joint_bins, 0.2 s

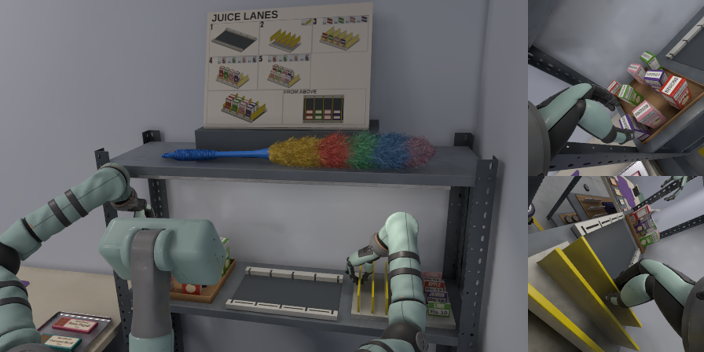R joints 74 54 0 63 128 -132 -25, 643 -360 34, 25 -4 -97, 13 99 0, 1, tips 13 32 104, 17 45 105, 4 46 105. L joints 116 72 -61 92 118 -105 74, 605 207 181, 0 0 -100, -99 14 0, 48, tips 12 -9 104, 17 -70 105, 4 -70 105. Torso joints 124. Base. Camera -410 -249 648, 95 12 -29, 12 -99 -4

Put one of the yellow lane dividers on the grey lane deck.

129 128 128 127 127 128 128 1 128 128 128 128 128 128 128 128 128 128 128 128 128 128 128 128 151 128 128 128 128 128 128 128 128 128 128 128 128 128
